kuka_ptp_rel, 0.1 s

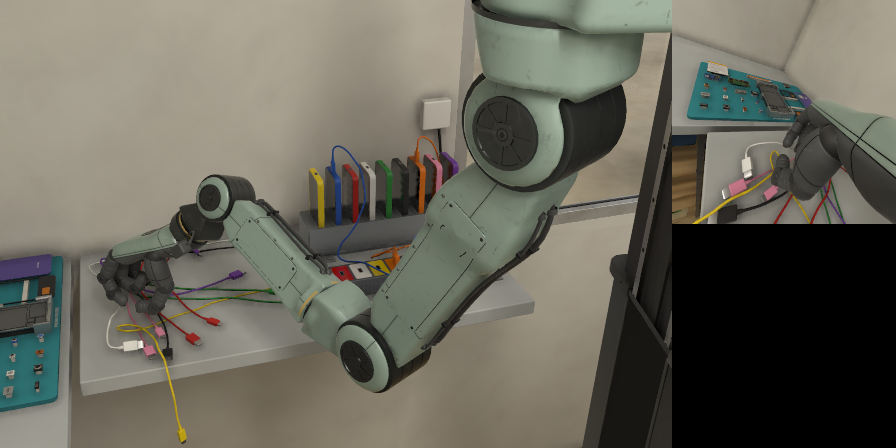R joints 48 22 91 27 -73 -19, 598 -390 896, 22 11 -97, 90 -40 16, 5, tips 22 39 129, 24 74 131, 8 52 90, -13 48 80. Torso joints 645. Camera 285 672 1612, -2 -88 -47, -100 2 -1

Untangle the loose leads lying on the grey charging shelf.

PTP_REL {A1 -0.88, A2 -2.01, A3 3.46, A4 -5.52, A5 -0.04, A6 7.82}
GRIP(5.7)
